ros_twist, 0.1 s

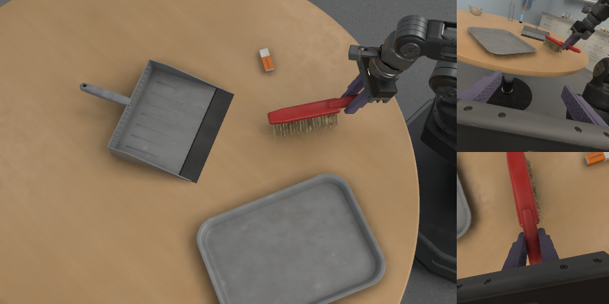R 220 -398 821, 24 -34 -91, -82 -57 -1, 22. L 386 55 851, 0 -96 -27, -100 -1 4, 110. Camera 985 -222 2346, -33 -23 -92, -41 91 -8

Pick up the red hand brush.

right_twist: {linear: {x: -0.126, y: -0.092, z: 0.025}, angular: {x: -0.04, y: 0.02, z: -0.69}}
right_gripper: {position: 0.000}
left_twist: {linear: {x: 0.000, y: 0.000, z: 0.000}, angular: {x: 0.00, y: 0.00, z: 0.00}}
left_gripper: {position: 0.110}
